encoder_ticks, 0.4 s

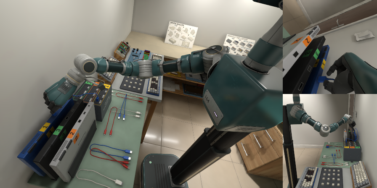R joints 55 23 -43 78 63 -58 -54, 705 -27 254, 51 0 -86, 21 97 13, 5, tips 15 33 124, 16 61 126, 6 45 62, -10 43 56, -22 42 51. Torso joints 793. Base. Camera 440 329 716, -14 -72 -68, -99 4 16
2676,2315,1561,2934,2762,1387,1432,5,15,33,124,16,61,126,6,45,62,-10,43,56,-22,42,51,793,0,0,2048

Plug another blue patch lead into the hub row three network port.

2663,2348,1565,3060,2794,1267,1569,10,15,30,124,15,64,125,6,44,71,-10,41,63,-22,39,58,793,0,0,2048
